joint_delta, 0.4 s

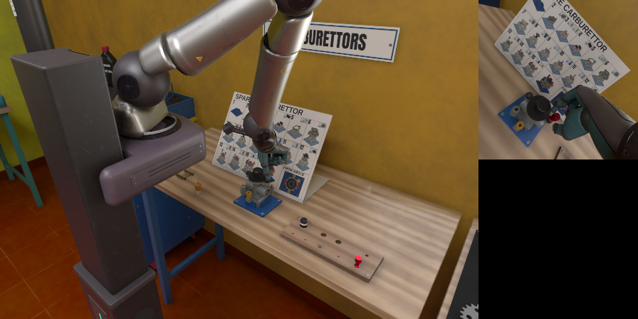R joints 63 61 31 130 -16 -25 -50, 388 -91 132, 0 0 -100, 97 26 0, 8, tips 7 29 125, 24 60 126, 7 45 69, -10 42 62, -22 41 56. Torso joints 913. Base. Camera -316 -592 657, 66 58 -48, 65 -76 -2

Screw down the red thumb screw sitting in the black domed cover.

R500500500500500500500492t505516498i497485496m500500500r500500500l500500500
